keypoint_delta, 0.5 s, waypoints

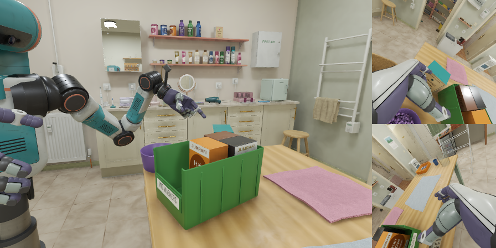R -189 78 227, 74 41 54, 46 28 -84, 93, tips 15 -10 122, 21 103 119, 4 105 123, -13 105 119, -28 101 98. L 26 130 716, 41 46 -79, -74 -34 -58, 65, tips 15 10 122, 16 -103 119, 6 -37 87, -9 -32 80, -19 -32 72. Camera 327, 0 23 97, 100 0 0

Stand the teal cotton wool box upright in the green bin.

R500500500 L540479495478538519471516494t500488502i500508503m499500500r500501497l501500498
